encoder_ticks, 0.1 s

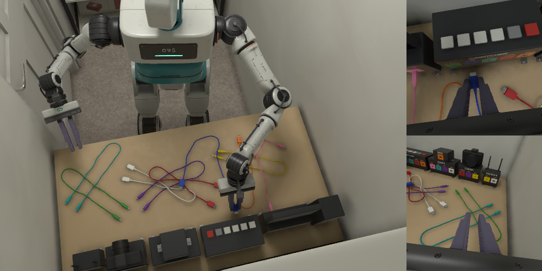R joints -26 31 42 136 70 -66 -21, 418 -364 948, 82 29 -50, 34 -94 0, 18. L joints 73 33 -73 75 57 -79 50, 654 238 870, 38 7 -92, 17 -99 0, 19. Torso joints 341. Base. Camera 906 24 2255, -37 7 -93, 5 100 5
1750,2399,2531,3591,2849,1296,1815,18,2883,2424,1221,2899,2699,1149,2614,19,341,0,0,2048

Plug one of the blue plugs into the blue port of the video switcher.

1750,2399,2531,3591,2848,1296,1815,18,2883,2416,1221,2881,2695,1156,2608,0,341,0,0,2048
